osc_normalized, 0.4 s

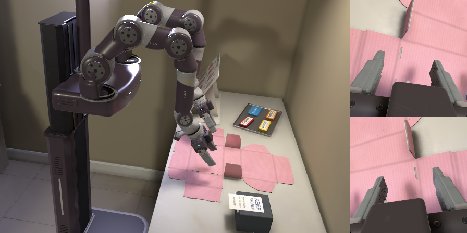R 489 -97 896, 57 18 -81, 1 -98 -21, 75. L 483 138 897, 57 -16 -81, 2 -98 21, 75. Base. Camera 443 -1275 1667, -9 88 -46, 99 14 8

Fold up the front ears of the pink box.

[-0.461, -0.168, -0.188, -0.159, 0.308, 0.051, -0.91, -0.465, 0.159, -0.184, 0.160, 0.323, -0.059, -0.89, 0.000, 0.000, 0.000]
